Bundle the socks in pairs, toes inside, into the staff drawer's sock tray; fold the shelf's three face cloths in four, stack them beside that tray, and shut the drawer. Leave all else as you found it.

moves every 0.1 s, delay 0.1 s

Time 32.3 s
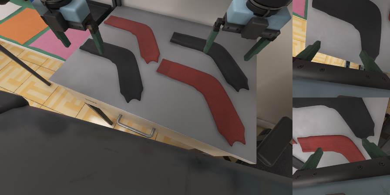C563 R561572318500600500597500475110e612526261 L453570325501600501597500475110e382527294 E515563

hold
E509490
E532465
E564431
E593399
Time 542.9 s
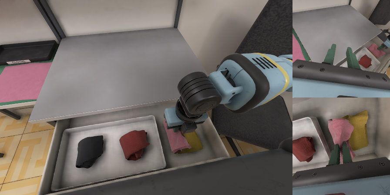C555 R529611286500600500598500518009e605549297 L419548294549550572583500444030e360536186 E490555

R505508501500500502500
R509507501500500503500
R512506502500500503500
R512506502500500503500
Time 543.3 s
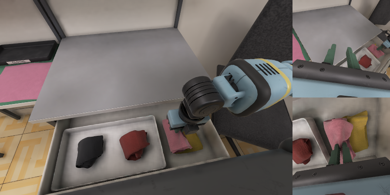C555 R532614286497600500598503518009e609551295 L419548294549550572583500444030e360536186 E490555

R511506502499500503500
R509507502499500503500
R509507502499500503500
R509507501500500503500
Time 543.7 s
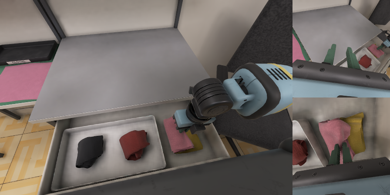C555 R536617287493600499598507518009e616552290 L419548294549550572583500444030e360536186 E490555

R509507501500500503500
R507506501499500503500
R506505501499500503500
R504504501
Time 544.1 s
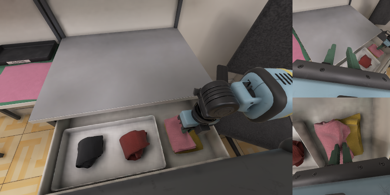C555 R539619288488599498598512518009e622553285 L419548294549550572583500444030e360536186 E490555

R502502500e504497498
hold
hold
R500500500
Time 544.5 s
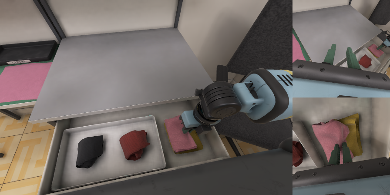C555 R540620288487599498598513518009e624552283 L419548294549550572583500444030e360536186 E490555

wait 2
R500500500501500496500
R501499501502500491500
R501499501502500486500
R501499500502500483500
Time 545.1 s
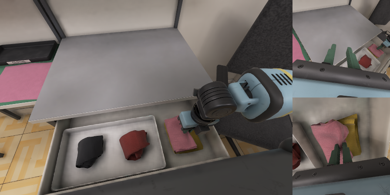C555 R541620288496600500598504518009e621553286 L419548294549550572583500444030e360536186 E490555

R501499500503500484500
R501499500502500488500
R500499500501500494500
hold
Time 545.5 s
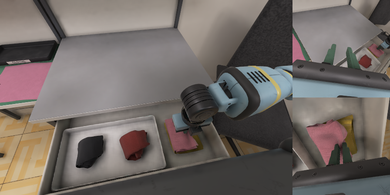C555 R541620288516599503597484518009e609553294 L419548294549550572583500444030e361536186 E490555

hold
hold
R503500500500500500520
R506499501500500499540
R507499501500500499540e505495498
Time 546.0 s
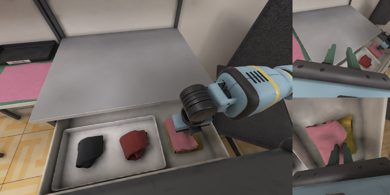C555 R542620288517599503597483518018e608553295 L419548294549550572583500444030e361536186 E490555

R507499501500500500533
hold
hold
R500500500
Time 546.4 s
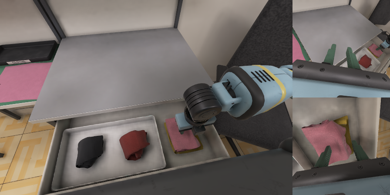C555 R544619289517598503597483518058e611551294 L419548294549550572583500444030e360536186 E490555

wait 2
R499495500
R498490500
R498484500
R498480499500499502500
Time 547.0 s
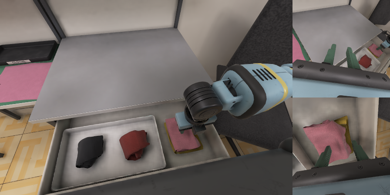C555 R544617289517598503597483518058e611550294 L419548294549550572583500444030e360536186 E490555

R497477500499499505500
R496476501498500508500
R496476501498500508500
R496478502499500508500
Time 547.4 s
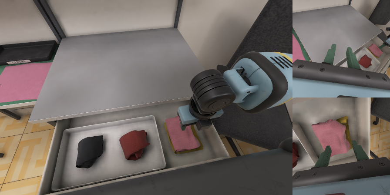C555 R542608289510599502598489519058e614546292 L419548294549550572583500444030e360536186 E490555

R497483502499500506500
R498488501499500504500e506492496
R499493501
R500498500500500501500
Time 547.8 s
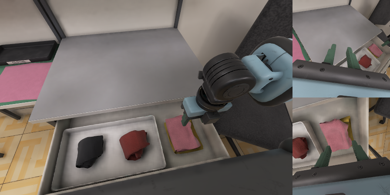C555 R541600289501600500598499519058e618542289 L419548294549550572583500444030e360536186 E490555

hold
hold
R496502500500500499497
R491505499500500499494
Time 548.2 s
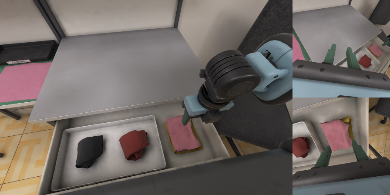C555 R541599289500600500598500519058e618542289 L419548294549550572583500444030e360536186 E490555

R486509499500500498500
R484512498500500497496
R483514498500500496500
R483516498501500496495
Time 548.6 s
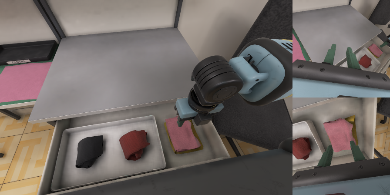C555 R536603289503600500598497519048e611544294 L419548294549550572583500444030e360536186 E490555

R485518498501500496500
R488518498501499497497
R491519499501499497500
R493520499500500497500e485509505
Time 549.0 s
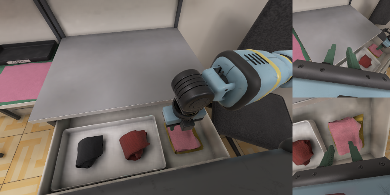C555 R530610288509600502598491519040e601548299 L419548294549550572583500444030e361536186 E490555

R495520500e490508503
R497519500
R499516499
R499511500
